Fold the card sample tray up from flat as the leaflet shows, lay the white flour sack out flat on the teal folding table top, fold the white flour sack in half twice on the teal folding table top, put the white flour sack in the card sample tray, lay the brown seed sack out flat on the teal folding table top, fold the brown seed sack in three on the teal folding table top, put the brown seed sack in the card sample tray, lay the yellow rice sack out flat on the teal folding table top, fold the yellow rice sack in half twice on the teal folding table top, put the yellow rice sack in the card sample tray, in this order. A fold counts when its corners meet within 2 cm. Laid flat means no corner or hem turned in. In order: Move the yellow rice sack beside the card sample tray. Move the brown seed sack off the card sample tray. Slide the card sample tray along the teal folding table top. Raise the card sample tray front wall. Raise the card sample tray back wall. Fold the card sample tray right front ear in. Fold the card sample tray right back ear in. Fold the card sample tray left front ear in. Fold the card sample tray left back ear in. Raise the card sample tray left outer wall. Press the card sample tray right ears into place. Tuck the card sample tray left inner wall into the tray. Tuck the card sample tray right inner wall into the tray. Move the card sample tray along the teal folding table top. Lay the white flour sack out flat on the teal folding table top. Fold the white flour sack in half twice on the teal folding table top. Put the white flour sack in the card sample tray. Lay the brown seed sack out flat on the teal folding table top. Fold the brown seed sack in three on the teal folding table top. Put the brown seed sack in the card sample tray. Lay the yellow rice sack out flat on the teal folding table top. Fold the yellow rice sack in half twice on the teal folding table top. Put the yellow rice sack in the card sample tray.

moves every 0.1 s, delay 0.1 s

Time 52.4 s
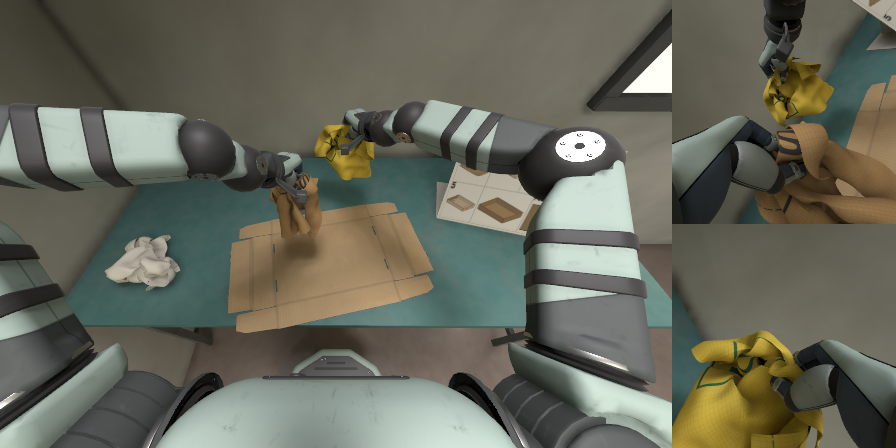C555 R507596395485590541469457585000t517542599i517554606m505549605r489546603e568546303 L473596345505598517475518405001t515474604i518459605m503462605r490463601e410526280 E500555

hold
hold
hold
hold
hold
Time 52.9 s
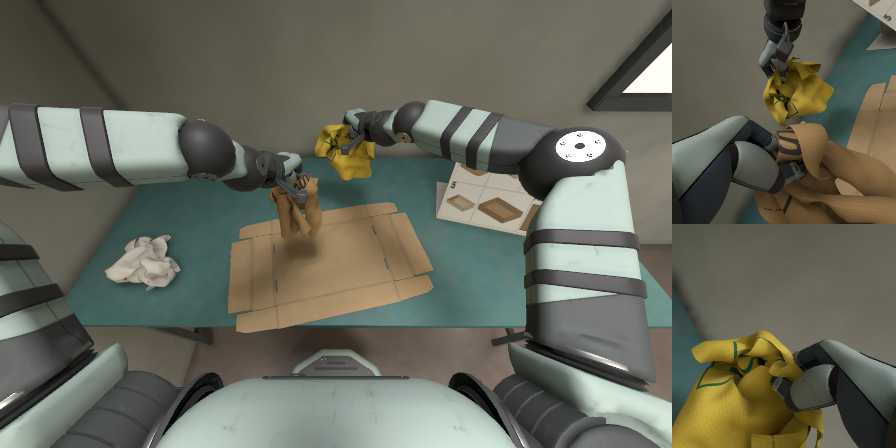C555 R507596395485590541469457585000t517542599i517554606m505549605r489546603e568546303 L473596345505598517475518405001t515474604i518459605m503462605r490463601e410526280 E500555

hold
hold
R511500498500501500500 L479498508501496500500
R522501498500503500500 L457498517503491500500
R525502499500504500500 L449498520504490500500
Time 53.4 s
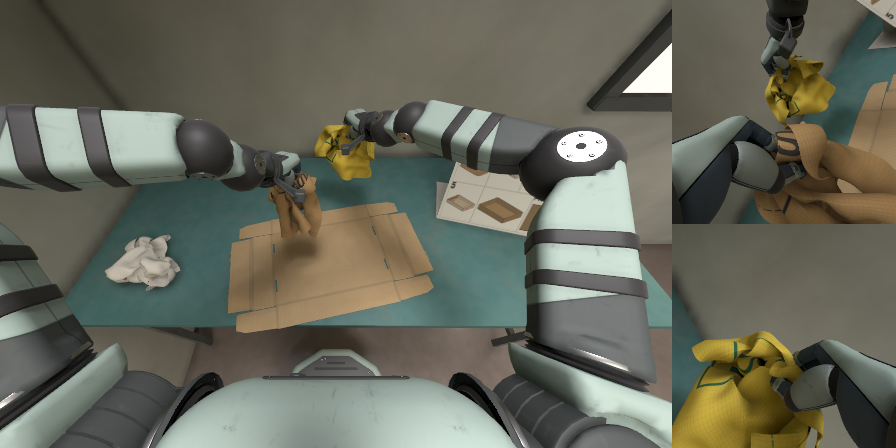C555 R509597395485590541469457585000t517542599i517554606m505549605r489546603e569546303 L469596346504598518477518404001t515474604i518459605m503462605r490463601e408526279 E500555

R524502499500503500500 L449498520504490500500e476515491
R525501499500503500500 L449497521503490500500e478516492
R526502499500504500500 L450498521503490501500
R525502498501504500500 L451498520504490501500
R525502498501503500500 L451497520504489500500
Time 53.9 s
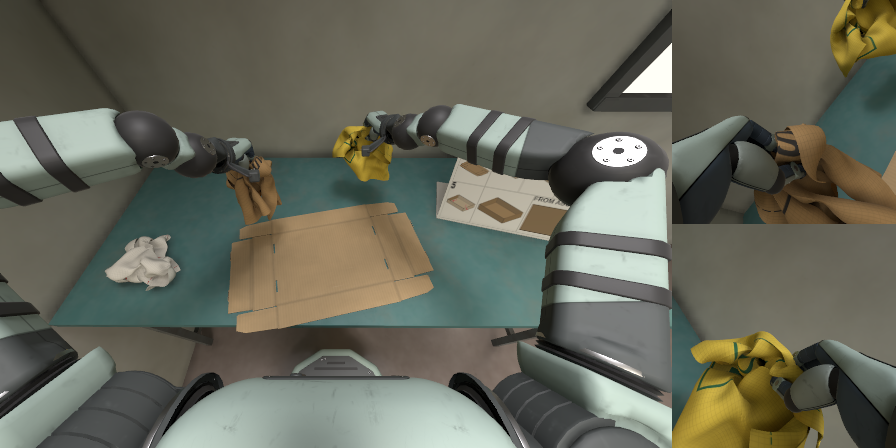C555 R523598395488590541475457587000t517542599i517554606m505549605r489546603e578546300 L441596358500597524495524403001t514474604i518459605m503462605r490463601e396534273 E500555

R525502499500503500500 L450497520504489500500
R525502499500504500500 L451497520504490501500
R525502499500504500500 L450497520504490500500
R524502499500503500500 L451497520504490500500e494512502
R525502498500503500500e512506496 L451497520504490500500
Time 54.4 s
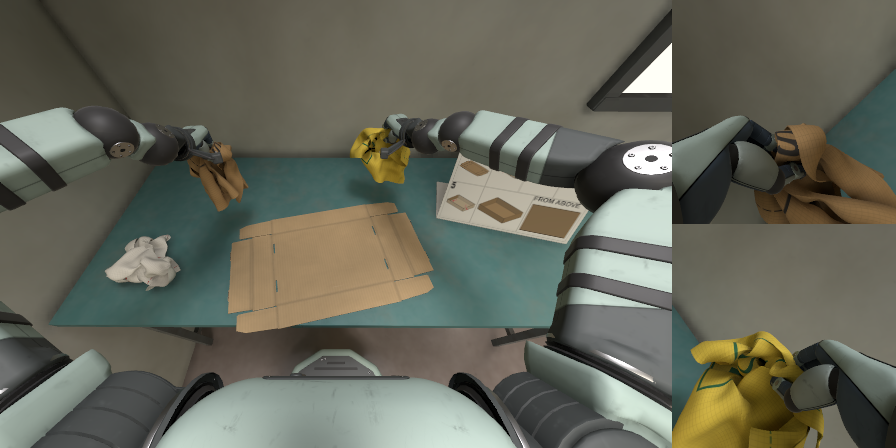C555 R537600395491590543481456588000t517542599i517554606m505549605r489546603e585547297 L413595369495595530514531406001t514474604i518459605m503462605r490463601e390539270 E500555

R525503499500504500500 L451498520504490500500
R522506499500504500500 L455501519504490501500
R519510500500503500500 L461505517504490501500
R515516500500502500500 L472515513
R511521501 L484525510501498500500
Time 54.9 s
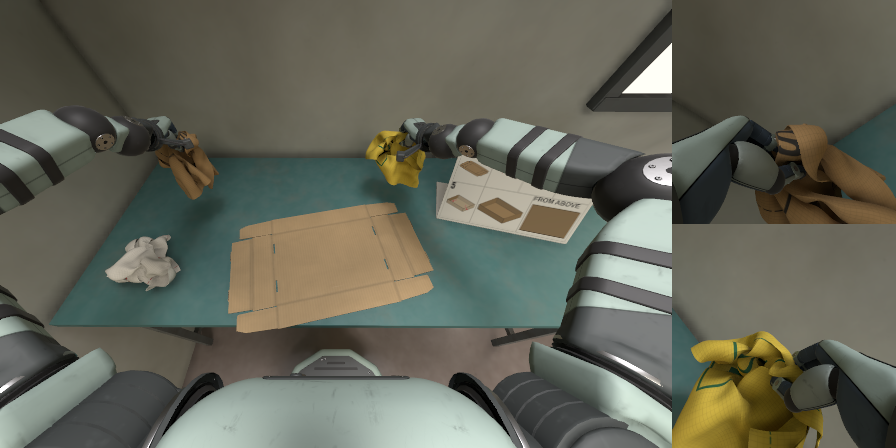C555 R549603396494590543486457589000t517542599i517554606m505549605r489546603e590549294 L387596380488593535531537412001t514474604i518459605m503462605r490462601e389544274 E500555

R506526502 L491533508
R504531502499500500500 L496537506
R502532502 L498538505
R502532501 L498538505
R502532501500500501500e494523509 L498537505
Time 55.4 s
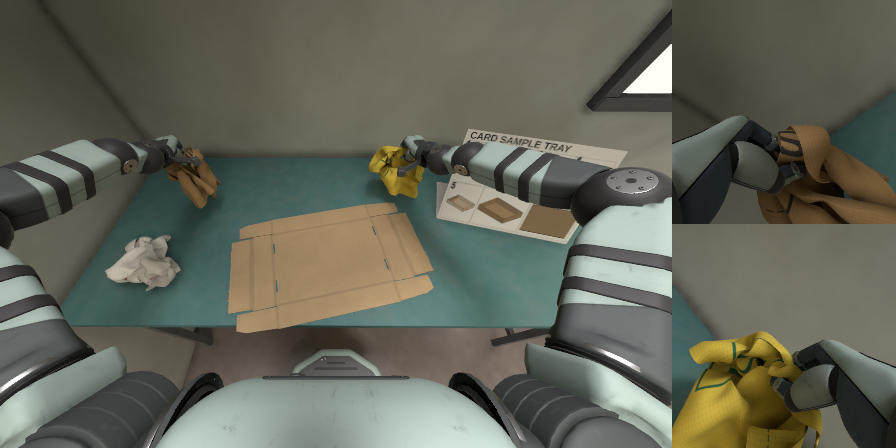C555 R552618397495591542487458590000t517542599i517554606m505549605r489546603e590557297 L381614385487593535532537413001t514474604i518459605m503462605r490462601e390553280 E500555

R502532502e494524507 L498537504
R502532502499500500500e491523508 L498537504
R502533502 L498538505
R501533502 L498538506
R502532502 L498538505
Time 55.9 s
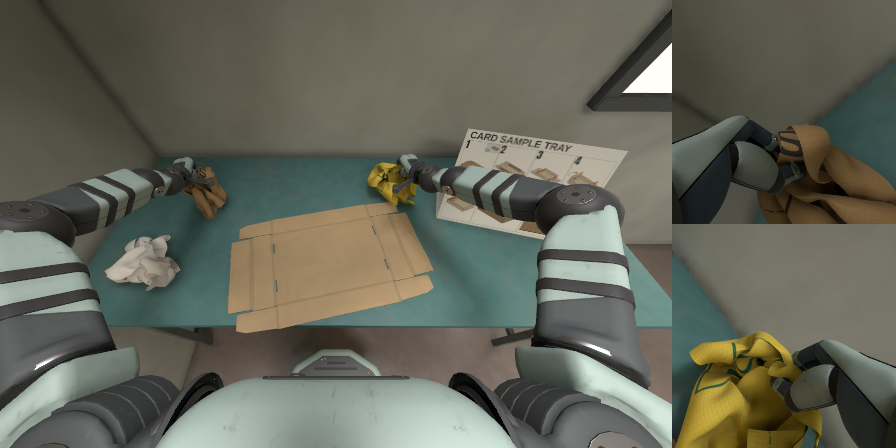C555 R553637399494591541487459590000t517542599i517554606m505549605r489546603e587568301 L379635389487593535532538413001t514474604i518459605m503462605r490462601e395565287 E500555

R502532502 L498538505
R502530502499500500500 L498535504
R501519500 L499522502
hold
hold
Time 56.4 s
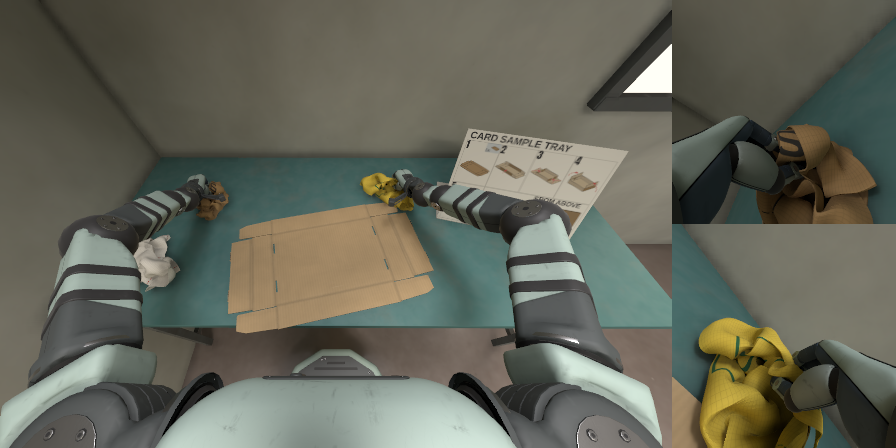C555 R553653400494592539486460591000t517542599i517554606m505549605r489546603e581579303 L378654391487593535532538413001t514474604i518459605m503462605r490462601e402580293 E500555

hold
R501499499
hold
L501499499
hold
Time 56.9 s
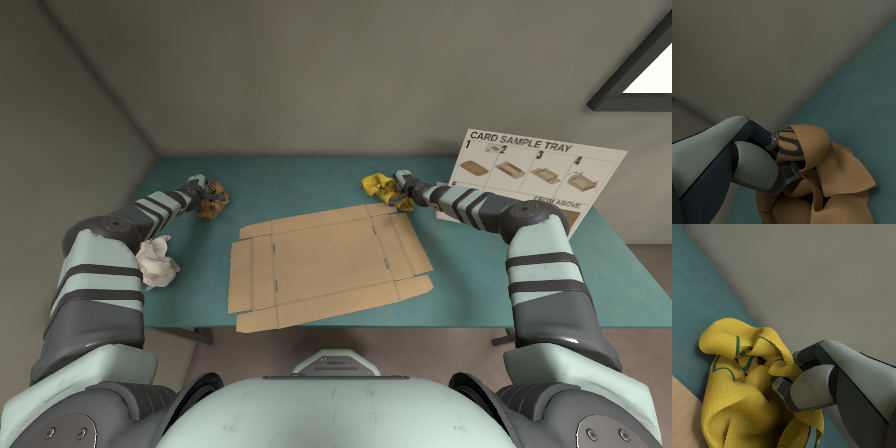C555 R554653400495592540486460591000t517542599i517554606m505549605r489546603e581579303 L378654392487593535532538413001t514474604i518459605m503462605r490462601e402581294 E500555

L501498499
hold
L501499499500500499500
L501499498
Rt501521487i499475489m499489495r500501500 Lt504460478i496522487m502509494r500500499
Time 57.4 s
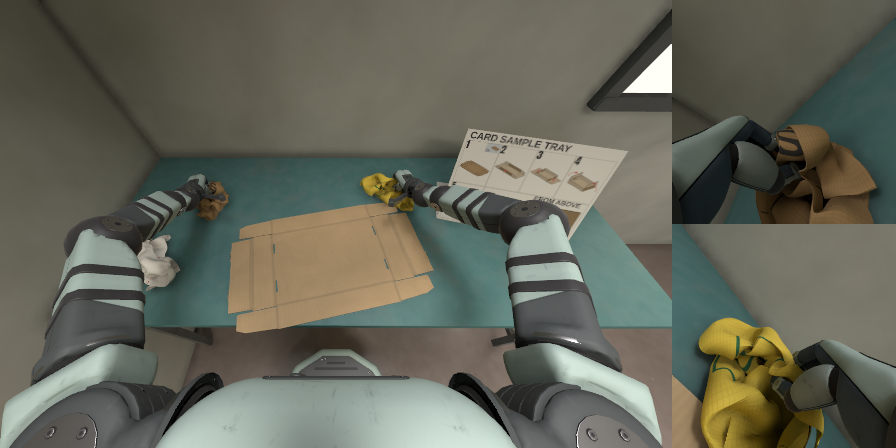C555 R554653400495592540486460591000t517542599i517554606m505549605r489546603e581579303 L378654392487593535532538413001t514474604i518459605m503462605r490462601e403581294 E500555

Rt498499500i500492497m499503499r500513501 Lt501480493i499502498m500491500r499489502
Rt496472506i500514500m498516501r500523500 Lt499512500i500473502m499473501r498468502
Rt495462505i499521499m499521500r501525499 Lt499524500i500468501m499470501r499467500
Rt497463502i500523499m499519500 Lt499530500i499471499m502476500r501474498
Rt499481500i500512499m499513499r500510499 Lt499518500m502485499r501488498
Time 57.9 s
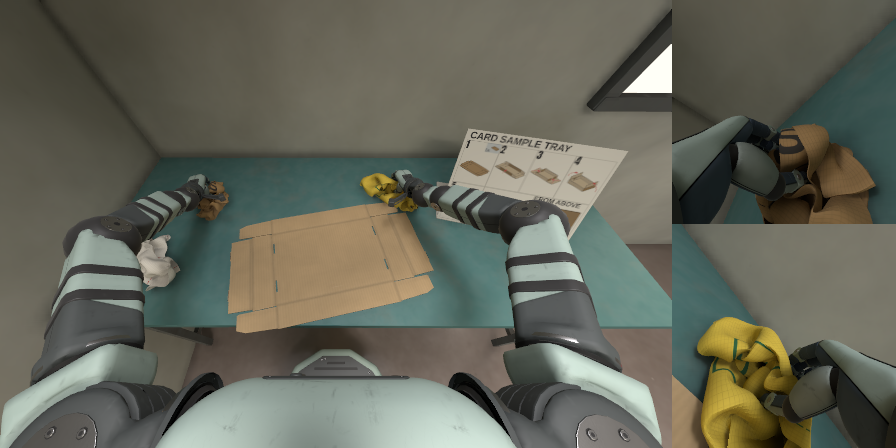C555 R554653400495592540486460591041t513514605i518569606m504567606r490570603e581579303 L378654392487593535532538413041t513487605i518433607m502434606r488431603e402581294 E500555

Rt500494500i500503500 Lt500506500i500495499
Rm500503500
Lt500499500
Lr500501500
Lt500493500i500503500m500502500r500505500
Lt500487500i500507500m500505500
Lt501485500i500508500m500505500r500505500
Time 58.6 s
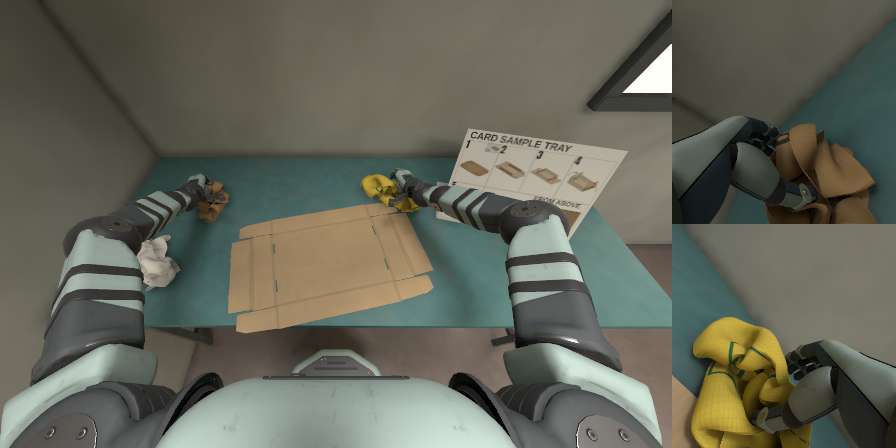C555 R554653400495592540486460591060t513503605i518576605m503576605r489576602e581579303 L378654392487593535532538413059t513496605i518425606m504424605r489425602e402581294 E500555

Lt500491499m500505499r500505500
Lt500507500i500498500m499500500r500499500
Lt499513500i500493500m500495500r500494500
R501490496 L501489496t500512500
R501474490 L501473491e485478491
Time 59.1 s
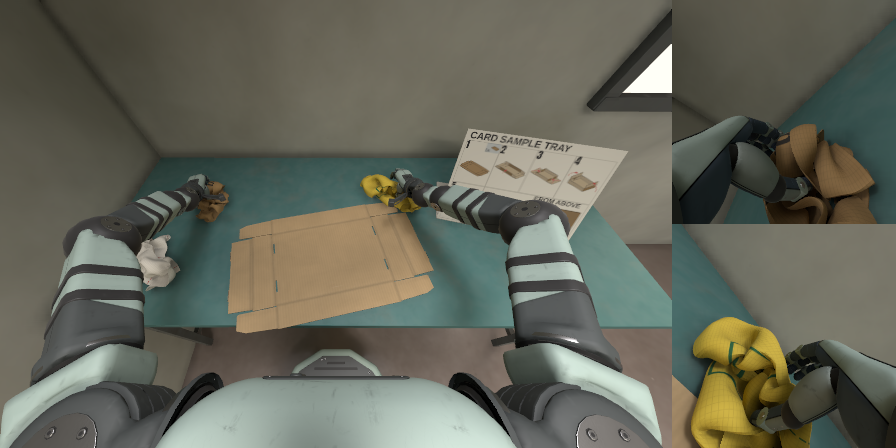C555 R554653400495592540486460591060t513503605i518576605m503576605r489576602e581579303 L378654392487593535532538413050t513490605i518428606m503428605r489428602e402581294 E500555

R501461486 L500460486m500499500
R501458485e518474490 L500457484
R500460485 L501459484500500501500t500501500
R500464485 L504463486
R499470484499499500500 L511469485499502500500
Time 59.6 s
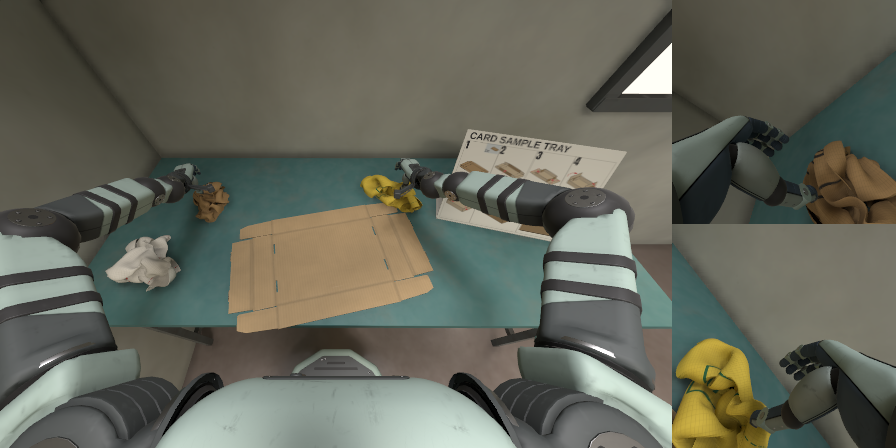C555 R554635394495592540487460591060t513503605i518576605m503576605r489576602e591566298 L378636386487592536532538413059t513497605i518425606m504425605r489424602e392565285 E500555

R498479482497498499500 L521479483497506500500
R497487479496497499500 L531486481496510500500
R496493476495497499500 L538492479495511500500e494491488
R496496475495497499500 L540496479495511500500
R495497476495496498500 L541496479495512500500
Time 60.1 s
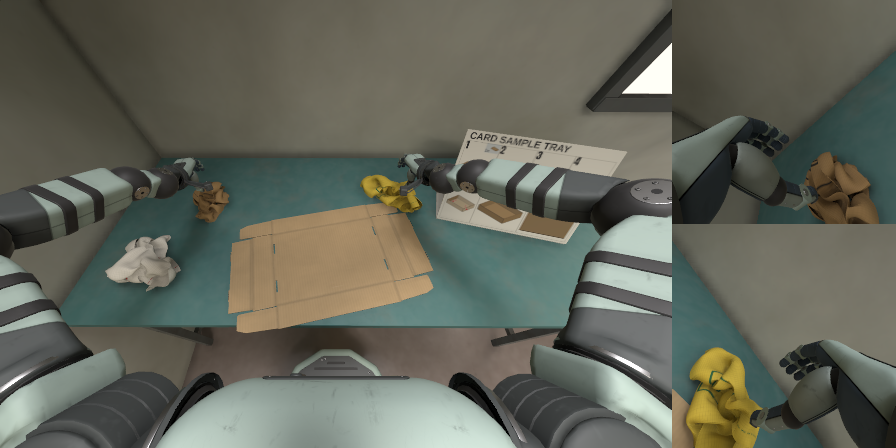C555 R552625384494594535483465592060t513503605i518576605m503576605r489576602e597556292 L391626377491594532521533408060t513497605i518425606m504425605r489424602e387555276 E500555

R495497477495496498500 L541496479495512500500
R495497476494497499500 L541497479495511500500
R496497475494497499500 L542496479495511500500
R495497475495496499500 L542496479495512500500
R495497476495496499500e505497494 L542496479495512500500
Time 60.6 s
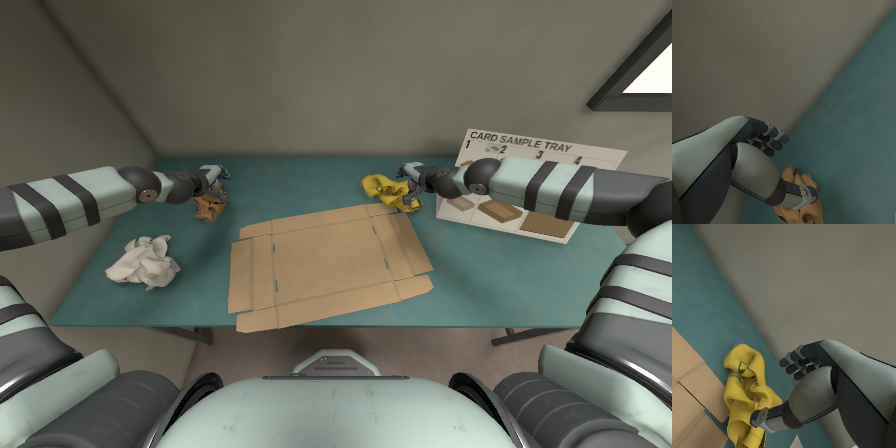C555 R549623371495597525476475594060t513503605i518576605m503576605r489576602e600551288 L414624366497597525500525403060t513497605i518425606m504425605r489424602e387550274 E500555

R495497476495496498500 L541496479495511500500e506494505
R495497476495496498500 L541497480495511500500
R495498476495497499500 L541497479495512500500
R495498476494497499500 L541496479495512500500
R495497475494496498500 L541496479495511500500
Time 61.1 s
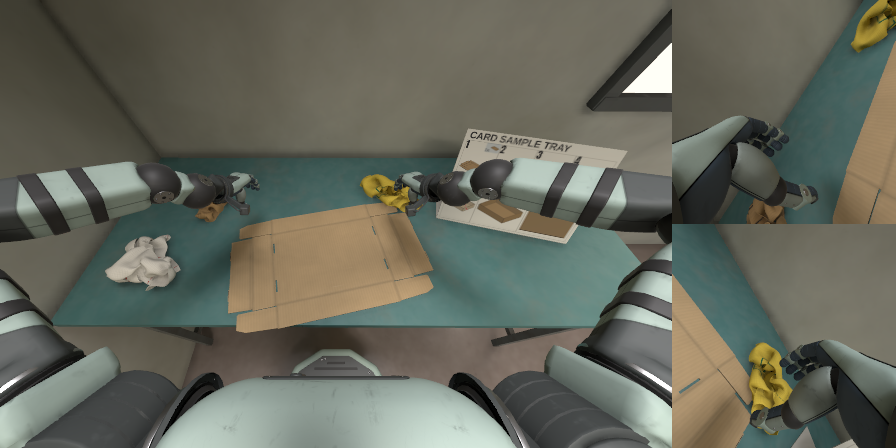C555 R546622358496599516469484594060t513503605i518576605m503576605r489576602e603548284 L437623356502599516479516404060t513497605i518425606m504425605r489424602e390546276 E500555

R496497481496497499500 L531497484496509500500
L515498492
L503500497
hold
hold
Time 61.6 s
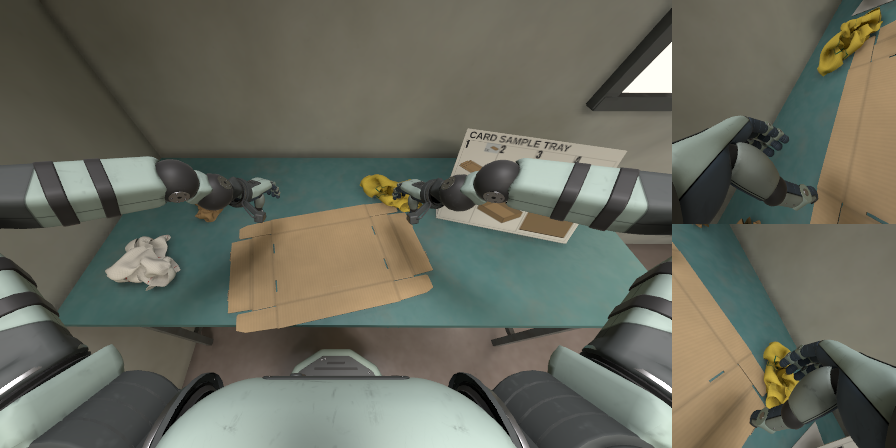C555 R544621351496599510465490593060t513503605i518576605m503576605r489576602e603546282 L450621350503599510467511406060t513497605i518425606m504425605r489424602e394542279 E500555

R500499498
L500499499 B499500500
B492501500
B479502500
B464503500
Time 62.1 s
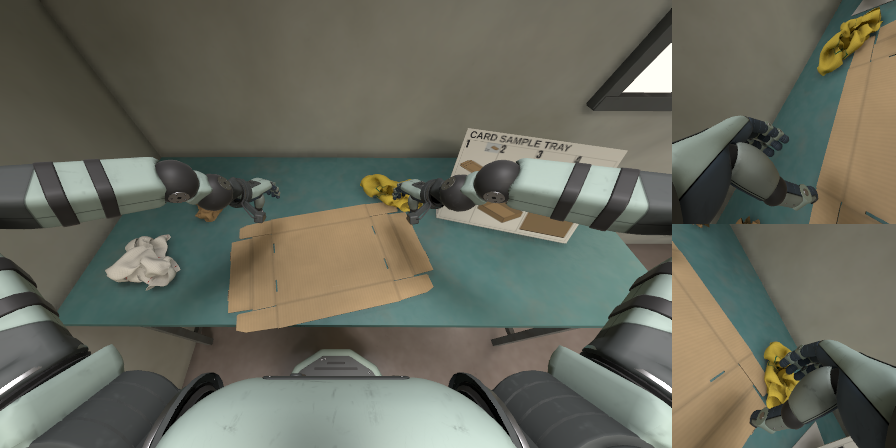C555 R544622350496600509465490593060t513503605i518576605m503576605r489576602e603546281 L450622349503599510467510406060t513497605i518425606m504425605r489424602e394542278 E500555

B452504499
B444505499
B442505499
B445505500
B452504500
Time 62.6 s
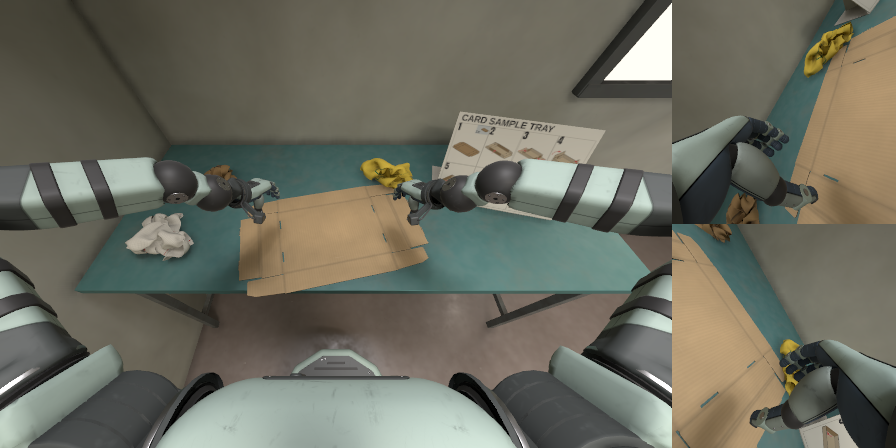C555 R544621350496599510465489593060t513503605i518576605m503576605r489576602e604546282 L450621349503599510467511406060t513497605i518425606m504425605r489424602e394542280 E500555

R500502503 B464503500
B477502500
hold
hold
hold
